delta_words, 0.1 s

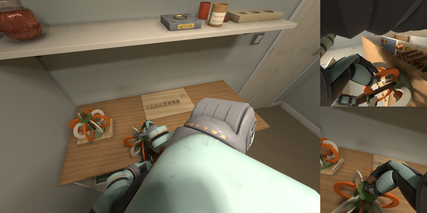R -89 556 309, -50 87 4, 9 1 100, 19, tips 12 23 104, 18 54 105, 3 54 105. L -75 631 199, -15 68 72, -98 -2 -18, 1, tips 12 -30 104, 18 -44 105, 2 -43 105. Base. Head -57 49. Camera 746, 0 76 65, 100 0 0

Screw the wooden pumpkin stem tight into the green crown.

R up 1 ccw 1 open 2t500499500i500501500m500501500 L right 0 tipaway 0 close 1t501485494i500505498m502510495 B500500500
